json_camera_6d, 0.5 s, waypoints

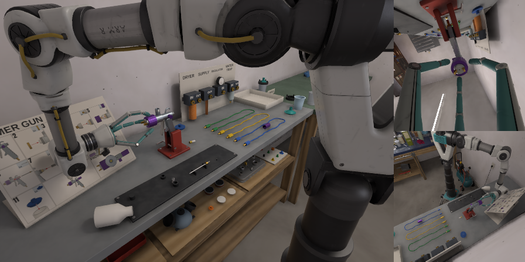R -197 -34 822, 73 -33 60, -47 -88 10, 56, tips 0 -34 200, 30 17 199, -29 17 199. Base. Camera 530, -2 -89 -46
{"arm": {"position": [-0.197, -0.034, 0.822], "rotation": [-0.498, 0.355, 0.792, -0.472, -0.876, 0.095], "gripper": 0.056, "thumb": [0.000, -0.034, 0.200], "index": [0.030, 0.017, 0.199], "middle": [-0.029, 0.017, 0.199]}, "base": [0.000, 0.000, 0.000]}

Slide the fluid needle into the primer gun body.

{"arm": {"position": [-0.202, -0.100, 0.733], "rotation": [-0.498, 0.354, 0.791, -0.472, -0.876, 0.095], "gripper": 0.056, "thumb": [0.000, -0.034, 0.200], "index": [0.031, 0.017, 0.199], "middle": [-0.030, 0.017, 0.199]}, "base": [0.000, 0.000, 0.000]}
